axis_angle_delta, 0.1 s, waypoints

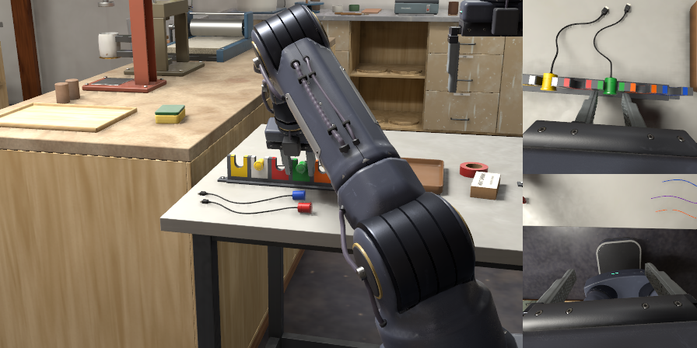R 370 73 286, 0 0 -100, 0 -100 0, 110. L 667 392 47, 45 -6 -89, -12 -99 1, 38. Camera -655 262 476, 94 15 -31, 15 -99 -1

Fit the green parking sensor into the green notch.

right position: 0.0 0.0 0.0; rotation: 0.73 -0.69 0.05 0.1
left position: -1.0 -0.2 1.5; rotation: 0.33 0.73 0.59 0.8
